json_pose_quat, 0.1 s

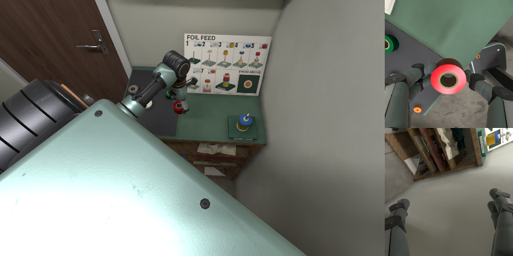R 165 -184 28, 77 36 -52, 57 -2 82, 126, tips 0 -75 146, 12 74 147, -12 74 147. L 436 380 160, 0 0 -100, -38 -93 0, 44, tips 0 32 146, 12 -28 146, -12 -32 146. Base. Head 39 61. Camera 101 42 822, 37 30 -88, 63 -78 0
{"right": {"position": [0.165, -0.184, 0.028], "rotation": [0.207, 0.562, 0.667, 0.443], "gripper": 0.126, "thumb": [0.000, -0.075, 0.146], "index": [0.012, 0.074, 0.147], "middle": [-0.012, 0.074, 0.147]}, "left": {"position": [0.436, 0.380, 0.160], "rotation": [0.000, -0.981, 0.193, -0.001], "gripper": 0.044, "thumb": [0.000, 0.032, 0.146], "index": [0.012, -0.028, 0.146], "middle": [-0.012, -0.032, 0.146]}, "base": [0.000, 0.000, 0.000], "head": [0.680, 1.070]}

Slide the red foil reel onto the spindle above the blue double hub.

{"right": {"rotation": [0.207, 0.561, 0.667, 0.443]}, "left": {"position": [0.463, 0.333, 0.173], "rotation": [0.000, -0.980, 0.197, -0.001], "gripper": 0.029, "thumb": [0.000, 0.017, 0.142], "index": [0.012, -0.018, 0.144], "middle": [-0.012, -0.020, 0.144]}}
